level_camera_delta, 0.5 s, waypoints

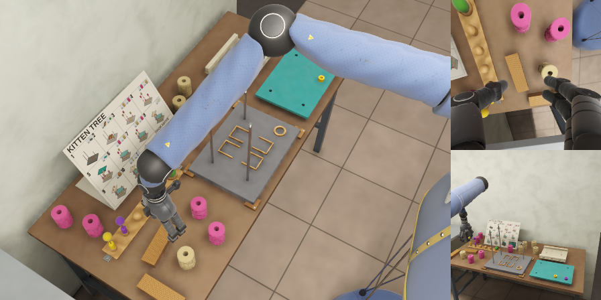R -202 1315 623, 0 100 -1, 71 -1 -70, 68, tips 0 -46 176, 15 44 178, -15 44 178. Base. Camera 1501, -1 83 56, 100 1 0

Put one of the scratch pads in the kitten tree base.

R472613523500461501501t500500500i500500500m500500500 B500500500
